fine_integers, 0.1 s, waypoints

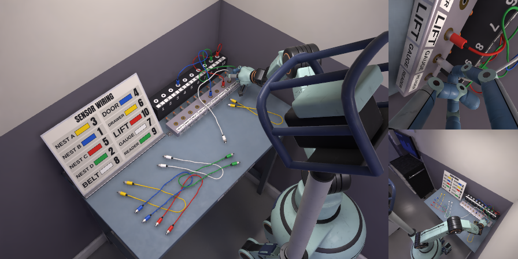R 611 -309 72, 84 1 -54, 54 -3 84, 12, tips 0 28 102, 6 2 143, -7 3 142. Base. Camera -89 673 1240, 41 -43 -80, -72 -70 0
61136,-30861,7176,16431,15942,9093,1245,0,2833,10227,636,236,14252,-682,326,14197,0,0,0

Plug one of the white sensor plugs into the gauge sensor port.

61137,-30860,7777,16478,15958,9042,1391,0,2825,10233,-869,-52,13361,779,40,13299,-36,21,-1
